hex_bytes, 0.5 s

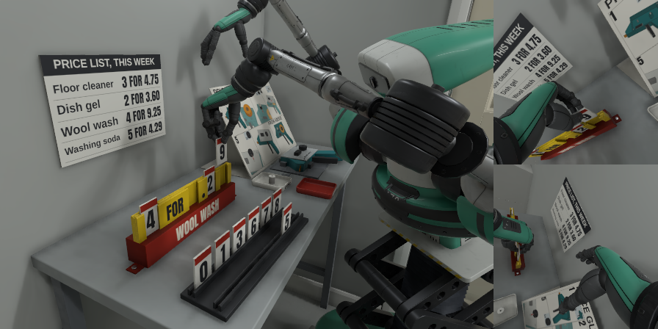R -51 32 892, 0 100 0, -95 0 -30, 96, tips 15 -12 123, 21 106 124, 4 106 125, -13 107 122, -28 104 102. L -57 201 721, -6 100 2, 89 6 -45, 0, tips 15 -39 124, 24 -52 125, 6 -54 125, -10 -41 58, -21 -40 53. Base. Camera 1178, 1 35 94, 100 -2 0

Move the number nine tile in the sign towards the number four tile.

8008008008008008000008008008008008008008008008008008008008008008004437F07467E8808802FFF800800800800800800800800800800800800800800800800800800
